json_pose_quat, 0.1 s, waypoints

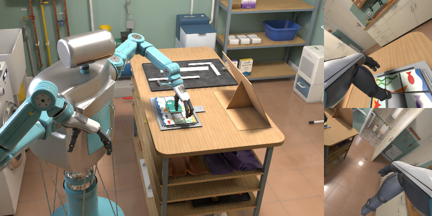R 360 -401 363, 0 0 -100, 92 38 0, 96, tips 15 -12 123, 21 106 124, 4 106 125. L 410 372 72, 5 -2 -100, -87 49 -6, 74, tips 15 -2 124, 24 -91 126, 6 -91 126. Base. Camera 886 -1148 1050, -31 80 -52, 93 37 2
{"right": {"position": [0.360, -0.401, 0.363], "rotation": [0.000, -0.555, -0.832, 0.000], "gripper": 0.096, "thumb": [0.015, -0.012, 0.123], "index": [0.021, 0.106, 0.124], "middle": [0.004, 0.106, 0.125]}, "left": {"position": [0.410, 0.372, 0.072], "rotation": [0.016, -0.504, 0.863, -0.023], "gripper": 0.074, "thumb": [0.015, -0.002, 0.124], "index": [0.024, -0.091, 0.126], "middle": [0.006, -0.091, 0.126]}, "base": [0.000, 0.000, 0.000]}

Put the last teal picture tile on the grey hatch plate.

{"right": {"position": [0.361, -0.400, 0.362], "rotation": [0.000, -0.555, -0.832, 0.001]}, "left": {"position": [0.410, 0.372, 0.071], "rotation": [0.016, -0.504, 0.863, -0.024], "gripper": 0.075}, "base": [-0.009, 0.019, -0.008]}
